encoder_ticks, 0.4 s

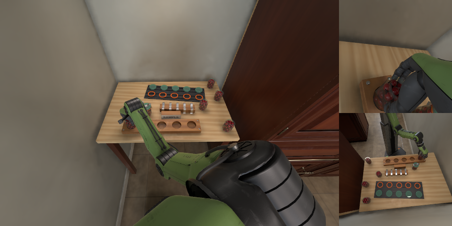R joints 26 -6 85 -76 -11, 619 -100 82, -1 -2 -100, 98 19 -1, 49, tips 15 14 124, 24 78 125, 6 78 125, -10 43 55. Torso joints 808. Base. Camera 114 -44 698, 52 -36 -77, -57 -82 0
2348,1983,3018,1187,1926,49,15,14,124,24,78,125,6,78,125,-10,43,55,808,0,0,2048

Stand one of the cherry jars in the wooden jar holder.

2344,1984,3007,1204,1926,34,16,34,121,23,69,124,6,67,122,-10,43,55,808,0,0,2048
